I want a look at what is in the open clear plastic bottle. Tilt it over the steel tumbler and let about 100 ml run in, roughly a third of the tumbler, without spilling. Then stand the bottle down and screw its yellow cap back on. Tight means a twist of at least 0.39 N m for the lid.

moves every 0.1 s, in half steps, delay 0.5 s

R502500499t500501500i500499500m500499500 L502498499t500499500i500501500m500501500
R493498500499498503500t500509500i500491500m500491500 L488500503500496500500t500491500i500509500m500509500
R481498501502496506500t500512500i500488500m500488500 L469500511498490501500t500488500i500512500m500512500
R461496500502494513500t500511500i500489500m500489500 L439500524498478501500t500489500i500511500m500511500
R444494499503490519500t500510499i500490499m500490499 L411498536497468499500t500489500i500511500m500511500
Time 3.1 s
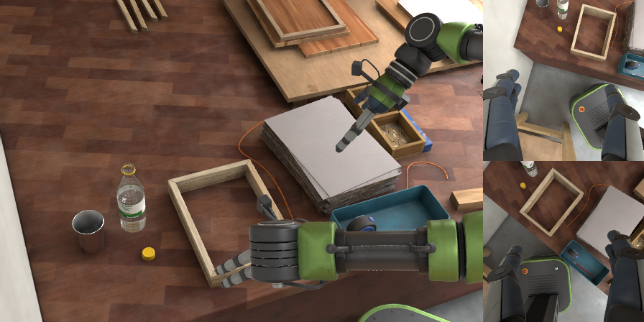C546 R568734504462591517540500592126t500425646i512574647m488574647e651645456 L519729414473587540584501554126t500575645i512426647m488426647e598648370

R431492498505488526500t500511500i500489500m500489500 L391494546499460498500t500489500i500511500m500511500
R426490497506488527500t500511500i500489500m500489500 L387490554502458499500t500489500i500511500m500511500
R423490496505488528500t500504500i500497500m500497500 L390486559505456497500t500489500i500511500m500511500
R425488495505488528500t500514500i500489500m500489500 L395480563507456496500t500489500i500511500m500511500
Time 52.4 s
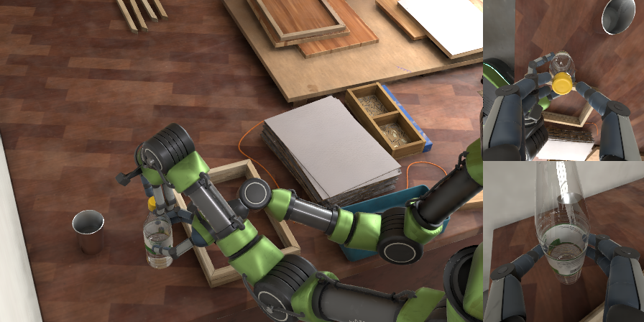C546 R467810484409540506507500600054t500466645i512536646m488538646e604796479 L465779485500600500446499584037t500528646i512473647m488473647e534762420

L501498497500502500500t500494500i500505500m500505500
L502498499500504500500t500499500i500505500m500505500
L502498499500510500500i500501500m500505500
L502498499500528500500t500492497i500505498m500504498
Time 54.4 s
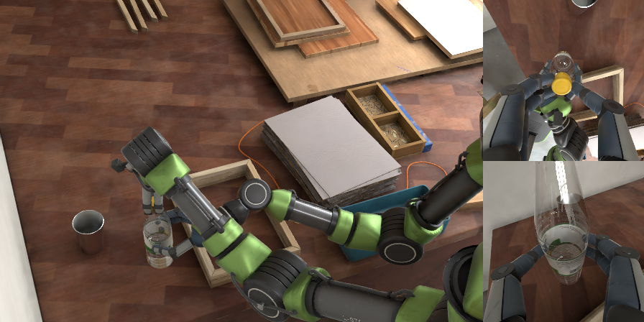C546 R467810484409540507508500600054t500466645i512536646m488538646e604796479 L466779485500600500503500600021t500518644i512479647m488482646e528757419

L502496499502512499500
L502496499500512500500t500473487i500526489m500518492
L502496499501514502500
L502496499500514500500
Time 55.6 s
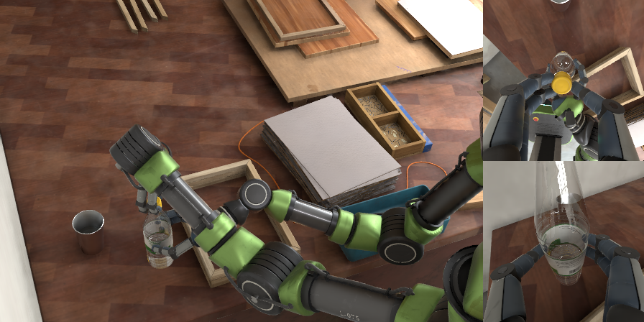C546 R467810484409540508508500600053t500466645i512536646m488537646e604796479 L466779485500600500532500595020t500518644i512478647m488484645e526753420

L502496499500512500500
L502496499500512500500
L502496499500512500500
L500496500500518500500
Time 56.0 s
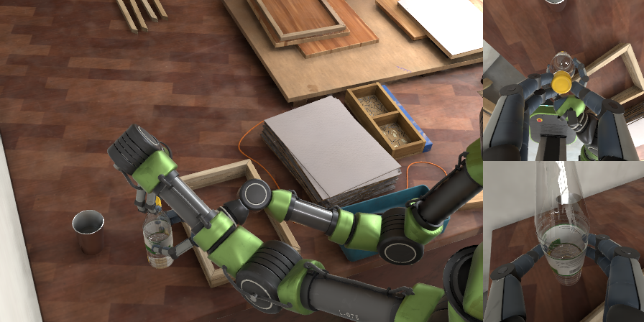C546 R467810484409540508508500600053t500466645i512536646m488538646e604796479 L466779485501600500537500593019t500518644i512477647m488485645e525752420

L500496500501524502500t500476488i500530488m500513495
L502496499500524500500
L503496501502518499500
L503496501502514499500
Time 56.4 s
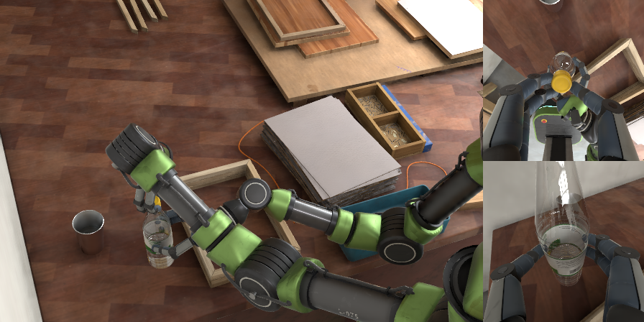C546 R467810484409540507508500600054t500466645i512536646m488538646e604796479 L466779485501600500543500590018t500517644i512477647m488486645e524750420

L502496499500512500500
L502496499500512500500
L502496499500512500500i500531487m500510496
L503496501500514500500
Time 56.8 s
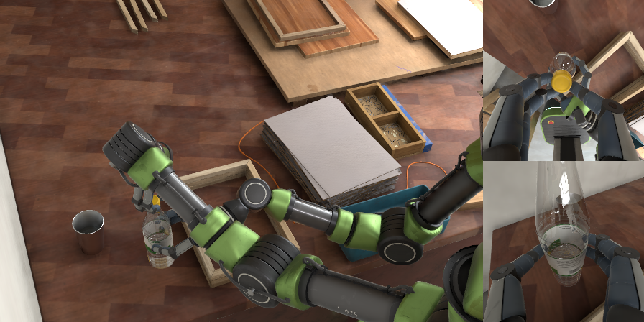C546 R467810484409540507508500600053t500466645i512536646m488537646e604796479 L466779485500600500553500585017t500517644i512477647m488487644e523748421

L503496501500514500500
L503496501500512500500t500476489i500532486
L501498502501512502500i500533485m500504498
L500498500503512501500
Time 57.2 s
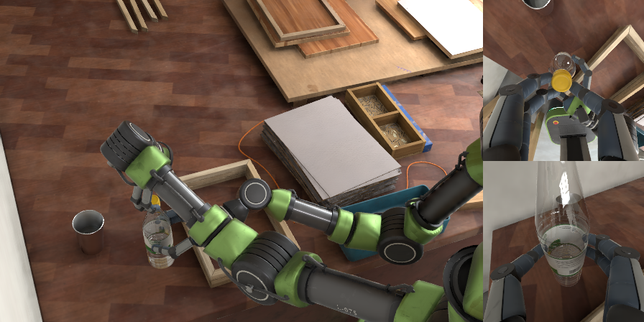C546 R467810484409540507508501600053t500466645i512536646m488537646e604796479 L466779485501600500559500581017t500516644i512476647m488488644e523746421

L502498499502512499500
L502496499500512500500
L503498501500512500500
Li500535484m500502500
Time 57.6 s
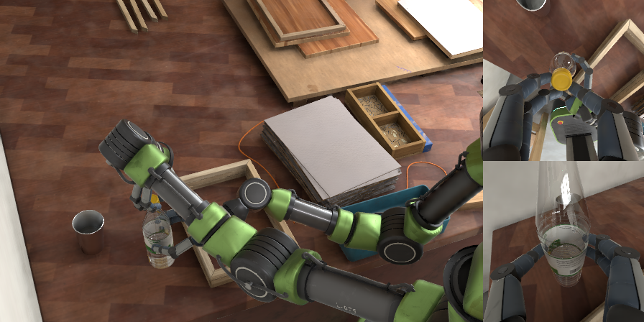C546 R467810484409540507508501600054t500466645i512537646m488538646e603795479 L466779485501600500564500577013t500515643i512476647m488492643e522745422

hold
hold
L502498499500500500500
hold
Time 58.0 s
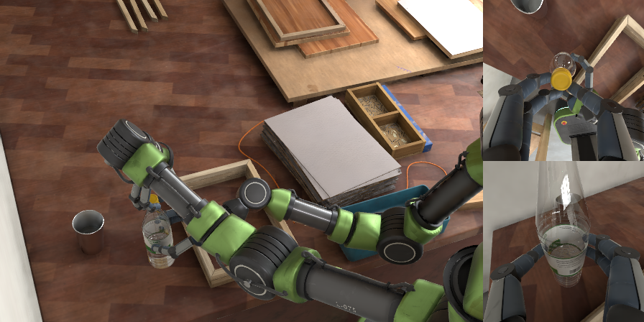C546 R467810484409540507508501600054t500466645i512537646m488538646e603795479 L466779484500600500568500573013t500514643i512476647m488493643e522743422

hold
hold
Lt500482492i500528489m500501500
L501498502t500492497i500514496m500501500
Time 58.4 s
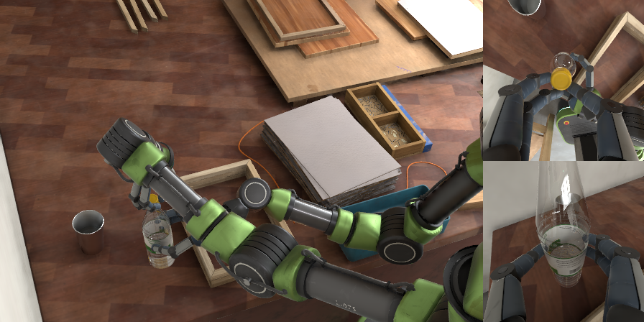C546 R467810484409540507508501600054t500466645i512537646m488538646e603795479 L466779485500600500570500572012t500514643i512475647m488493643e522743422

Lt500501500i500499500m500499500
L501498502502496499500t500502500i500499500m500498500
L501498502500464500500t500503500i500498500m500497500
L500498500500428500500t500504500i500498500m500496500
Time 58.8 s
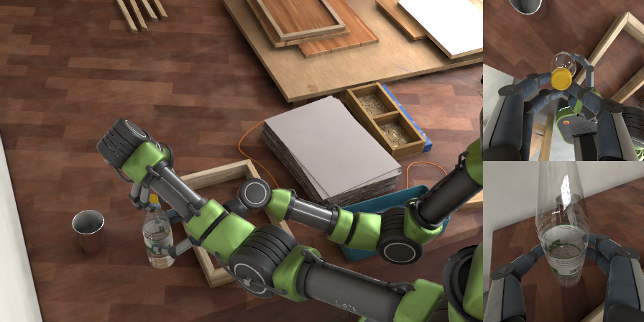C546 R467810484409540507508501600054t500466645i512537646m488538646e603795479 L466779484500600500569500572012t500514643i512476647m488493643e522743422

L500500500501400502500t500509501i500495500m500486502
L500500500501390502500t500508501i500497499m500482502
L500500500501388502500t500507501i500501499m500482502
L501498502502388499500t500504501i500504499m500491501
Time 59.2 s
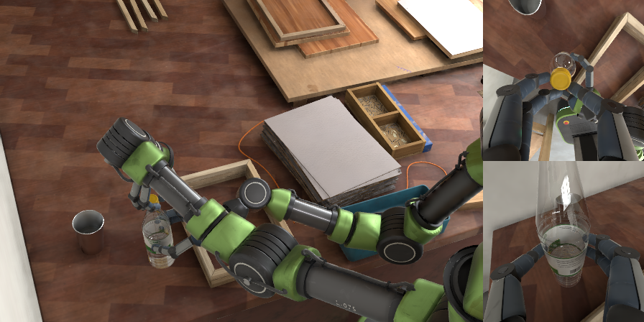C546 R467810484409540507508501600054t500467644i512537647m488538646e603795479 L466779485501600500569500572016t500516644i512473647m488492644e522743422

L501498502501388502500i500504500m500499501
L500498500501394502500
L500498500501426502500
L501498502501460502500
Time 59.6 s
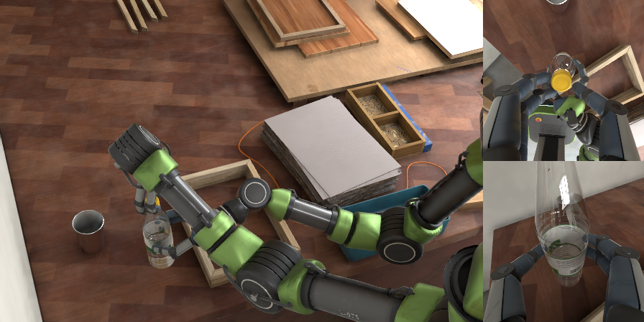C546 R467810484409540506507500600054t500466644i512536646m488538646e604796479 L466779485500600500518500598034t500524644i512469647m488477645e528756419

hold
L502500499
hold
hold
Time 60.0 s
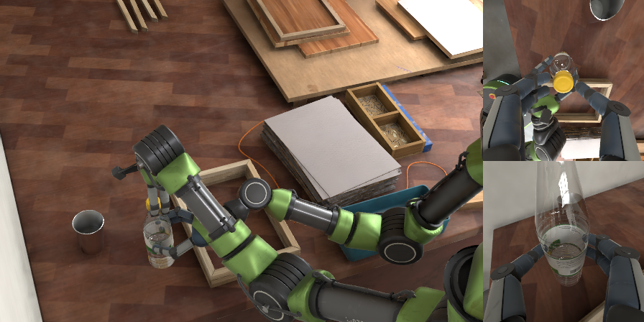C546 R467810484409540506507500600054t500466644i512536646m488538646e604796479 L465779485500600500462500593037t500527645i512473647m488472646e532761420

L497498499500502500500t500495500i500505500m500505500
L493498497
Li500505500m500505500
Lt500495500i500505500m500505500
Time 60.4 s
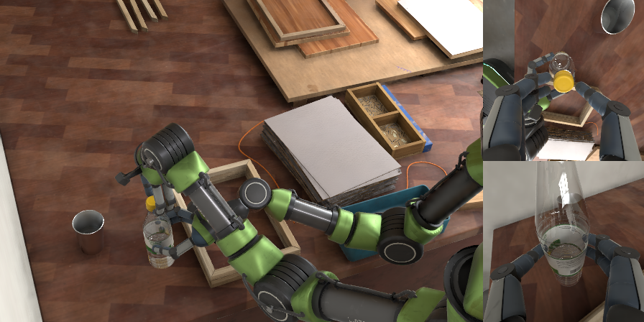C546 R467810484409540506507500600054t500466644i512536646m488538646e604796479 L465779485500600501446499584037t500527645i512473647m488473647e534762420

L499500498500504500500t500498500i500505500m500505500
L500500500500508500500t500501500i500501500m500505500
L500500500500516500500t500499500i500502499m500501500
L502498499500524500500t500487496i500510497m500507498
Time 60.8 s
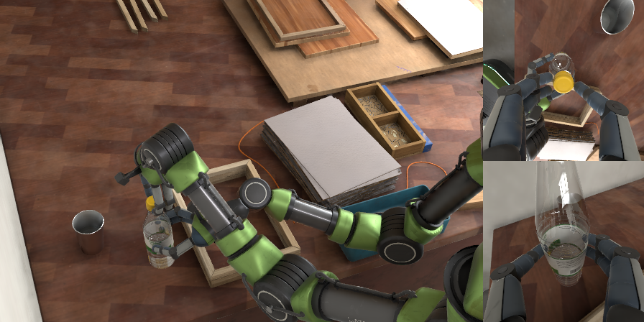C546 R467810484409540506507500600054t500466644i512536646m488538646e604796479 L465779485500600501447499585030t500524645i512476647m488476647e533762420

L502498499500528500500t500476490i500518493m500515494
L502498499500530500500t500470485i500525490m500521491
L502498499500530500500t500472486
L500496500500530500500i500526490
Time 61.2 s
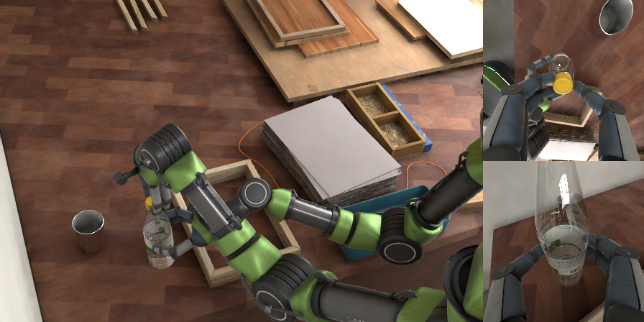C546 R467810484409540506507500600054t500466644i512536646m488538646e603795479 L464779485500600500449500586025t500523646i512479647m488481647e533762420

L500496500503530501500i500526489
L500496500503530501500
L502496499503526501500
L502496499500520500500
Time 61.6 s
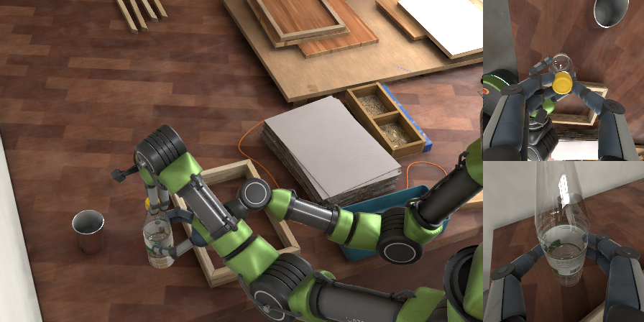C546 R467810484409540507507500600054t500466645i512536646m488538646e603796479 L465779485500600500464500593021t500519644i512479647m488483646e531760419

L502496499500516500500
L502496499500514500500
L501496497501512502500
R502498499500500500500 L502498499500496500500
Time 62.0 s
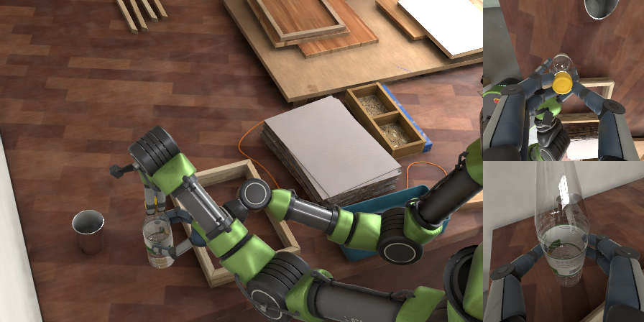C546 R467810484409540507508500600053t500466645i512536646m488537646e603796479 L464779485500600500478500598020t500519644i512479647m488484645e530759419

hold
hold
hold
hold
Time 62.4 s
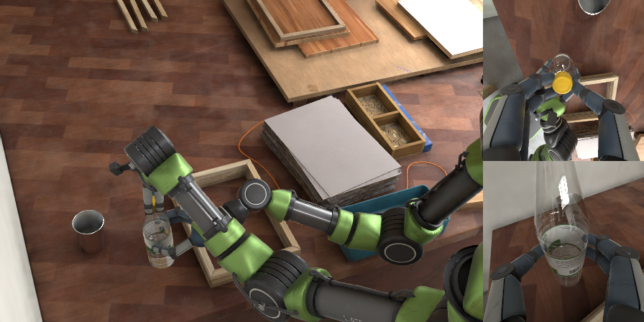C546 R467810484409540508508500600053t500466645i512536646m488537646e604796479 L465779485500600500488500599020t500519644i512479647m488485645e529758419

Rt500516496i500487498m500487499 L500498500500500500500t500486495i500514496m500508497
Rt500499500i500499500m500499500 L500498500500496500500t500501500i500501500m500501500
Rt500499500i500501500m500501500 L502498499500494500500t500501500i500499500m500499500
Rt500498500i500502500m500502500 L502496499501492502500t500503500i500498500m500498500
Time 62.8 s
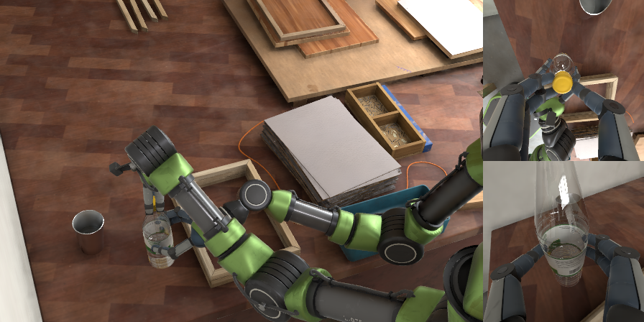C546 R467810484409541508509500600053t500466645i512536646m488537646e604796479 L465779485500600500485500599020t500519644i512478647m488485645e530758419

Rt500498500i500503500m500503500 L502482499t500503500i500497500m500496500
Rt500492500i500507500m500507500 L502462496501498502500t500508500i500493499m500489500
R509496499t500481500i500517500m500517500 L507438486504506507500t500516500i500486499m500480500
R518494498i500515500m500515500 L514424471507514514500t500514501i500488500
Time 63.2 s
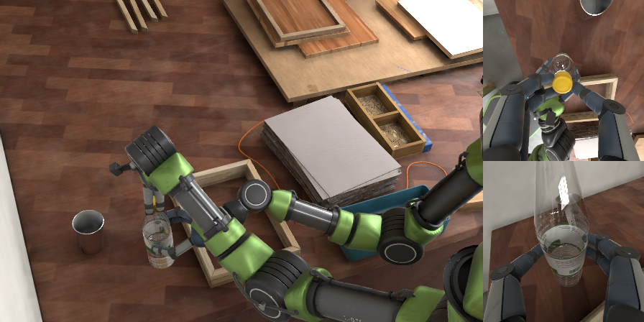C546 R467810484409541508509500600056t500465645i512537646m488538646e604796479 L465779485501600500483500599021t500520645i512477647m488485646e530758419

R534490497t500489500m500508500 L520428458512520521500
R550486495i500503500 L524442450512524525500i500497500m500496500
R573476494 L526458446513526527500
R593462491 L528464445513528527500t500501500m500499501
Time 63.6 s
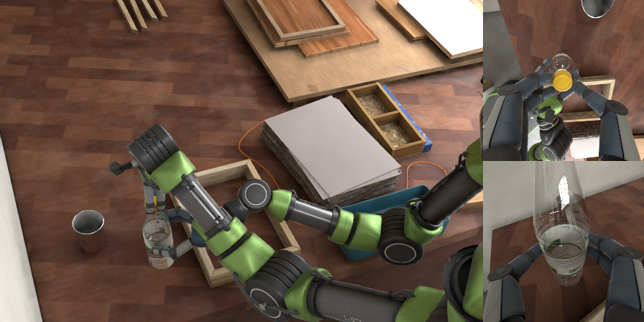C546 R467810484409541508508500600069t500458645i512543647m488544646e604796479 L465776485500600500480500598035t500526645i512472647m488477646e529758420

R599446489 L528466445513528527500
R596434489 L526468446513528527500
R581434491 L523474451513524523500
R566440494 L518478459511520519500
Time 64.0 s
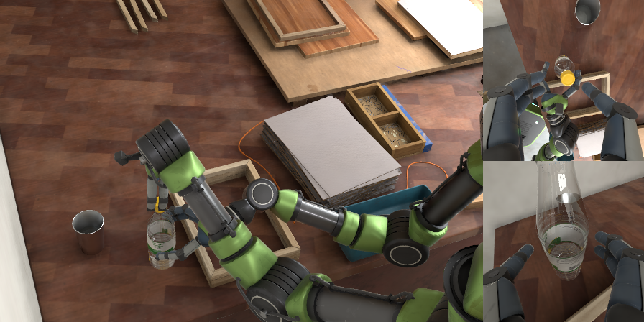C546 R473808483409540508508500600095t500444645i512556647m488556646e611798478 L467764478487599508492491599058t500538646i512462647m488463646e532764415

R548452497 L513484469507516514500
R534464497 L510488479505512511500
R519478497 L507492488
hold
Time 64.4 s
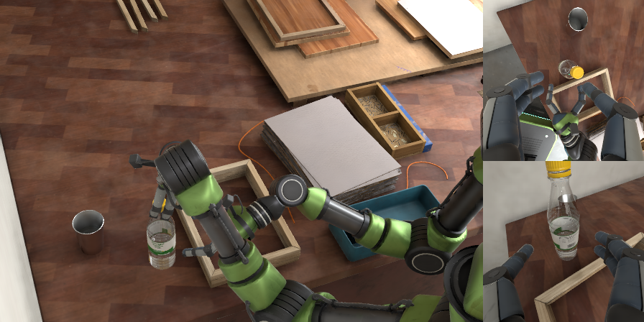C546 R488801482409540508508500600095t500444645i512556647m488556646e621800476 L471759470475595518508484598059t500539646i512462647m488462647e534770410

hold
hold
hold
hold
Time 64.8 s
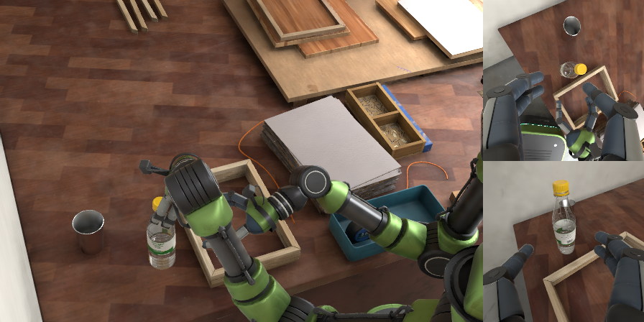C546 R497792481409540508508500600095t500444645i512556647m488556646e627801474 L474756465467591526521480596059t500539646i512462647m488462647e536774405

hold
hold
hold
hold
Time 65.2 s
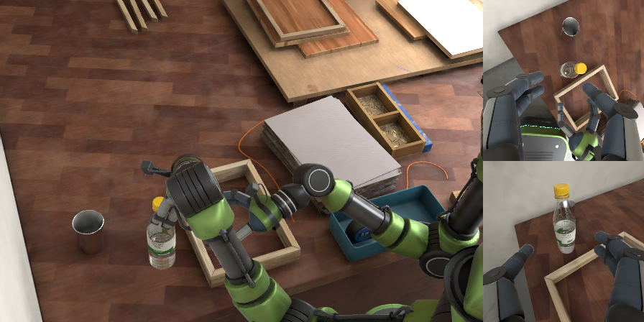C546 R498791481409540508508500600095t500444645i512556647m488556646e628801474 L474756464467591526522480596059t500539646i512462647m488462647e536775404

hold
hold
hold
hold
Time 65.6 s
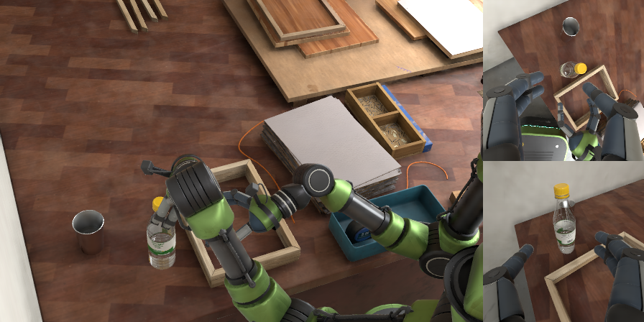C546 R498791481409540508508500600095t500444645i512556647m488556646e628801474 L474756464467591526522480596059t500539646i512462647m488462647e536775404

hold
hold
hold
hold
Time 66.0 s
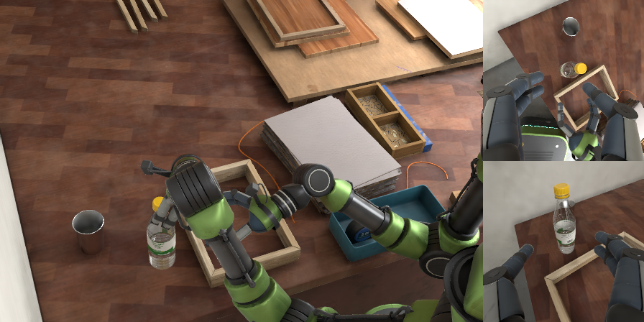C546 R498791481409540508508500600095t500444645i512556647m488556646e628801474 L474756464467591526522480596059t500539646i512462647m488462647e536775404

hold
hold
hold
